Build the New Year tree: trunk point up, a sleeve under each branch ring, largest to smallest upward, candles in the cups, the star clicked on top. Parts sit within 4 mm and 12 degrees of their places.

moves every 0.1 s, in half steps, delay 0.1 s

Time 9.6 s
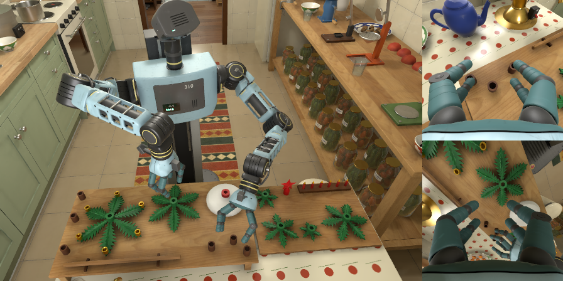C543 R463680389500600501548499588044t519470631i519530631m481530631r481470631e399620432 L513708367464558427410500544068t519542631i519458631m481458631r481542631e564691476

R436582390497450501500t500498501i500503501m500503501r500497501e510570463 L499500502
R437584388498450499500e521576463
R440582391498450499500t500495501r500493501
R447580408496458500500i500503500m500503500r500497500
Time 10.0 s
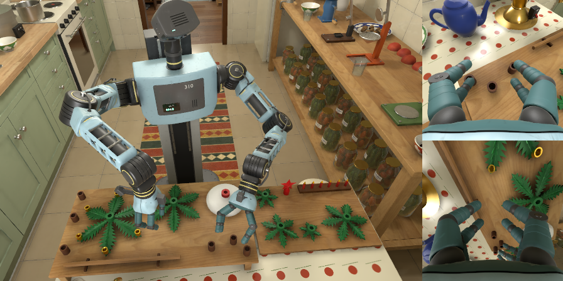C543 R452695369500600502519498598037t519473631i519526631m481526631r481474631e400632425 L513708366464558427410500544069t519543631i519458631m481458631r481542631e563692476

R459574426496466500500
R475560453496480500500
R488544477497490501500
R497524492497496501500
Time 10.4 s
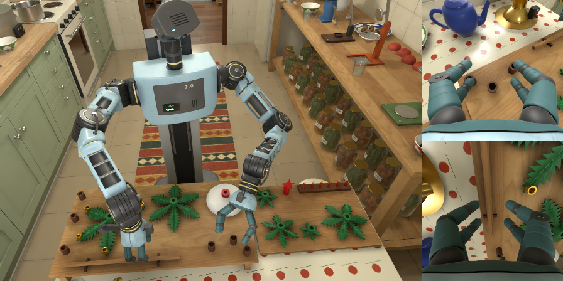C543 R443710354500600501496499600042t519471631i519529631m481529631r481471631e407646421 L513708366464558427410500544069t519543631i519458631m481458631r481542631e564691476

hold
hold
hold
hold
hold
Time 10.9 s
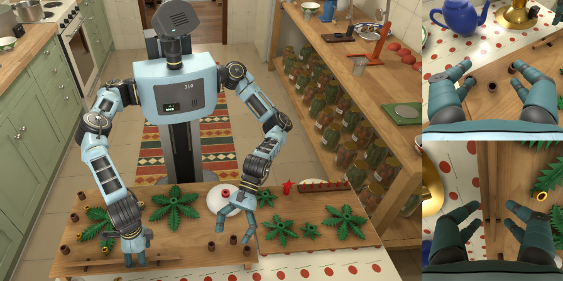C543 R443712353500600500494499600042t519471631i519529631m481529631r481471631e408647421 L513708366464558427410500544069t519543631i519458631m481458631r481542631e564691476

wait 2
R498498504
R498498505
L501498503
hold
R500498504
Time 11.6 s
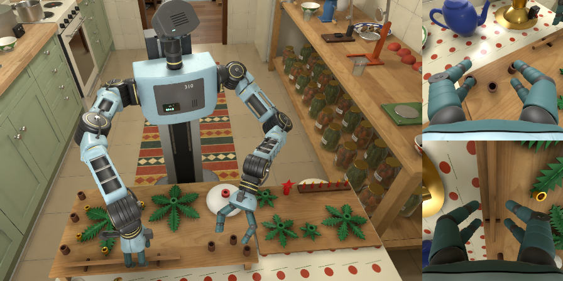C543 R443712354500600500495500600042t519471631i519529631m481529631r481471631e407646421 L513708366464558427410500544069t519543631i519458631m481458631r481542631e564691476

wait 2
R500510504t500505500i500495500m500495500r500505500
R504524506
R504536506t500505500i500495500m500495500r500505500
R502536505t500505500i500495500m500495500r500505500
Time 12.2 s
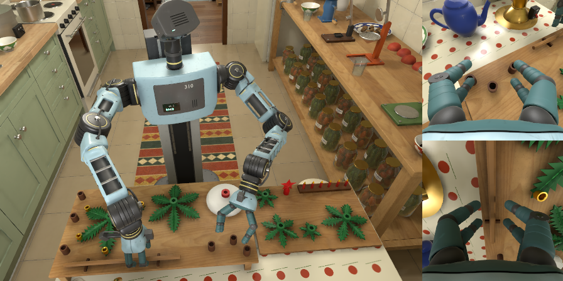C543 R444715354500600500495500600034t519475631i519525631m481525631r481475631e407648420 L513708367464558427410500544069t519543631i519458631m481458631r481542631e564691476

R501526503t500505500i500495500m500495500r500505500
R501516503t500505500i500495500m500495500r500505500
Rt500505500i500495500m500495500r500505500
Rt500505500i500495500m500495500r500505500
